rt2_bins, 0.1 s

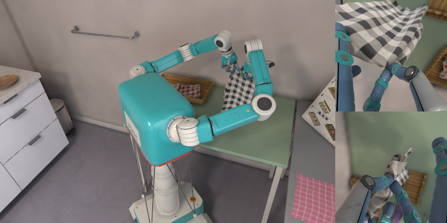R 523 -110 363, 26 19 -95, -97 6 -25, 0, tips 0 -5 123, 75 0 122, 0 5 121, -76 0 122. L 489 -1 364, 33 -2 -94, -94 -11 -33, 0, tips 0 5 124, 81 0 120, 0 -5 124, -75 0 122. Base. Camera -340 -948 1095, 31 72 -62, 88 -46 -9

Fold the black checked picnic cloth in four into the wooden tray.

0 128 128 128 128 128 128 255 128 128 128 128 128 128 128 128 128 128 128 128 128 128 128 128 128 128 255 128 128 128 128 128 128 128 128 128 128 128 128 128 128 128
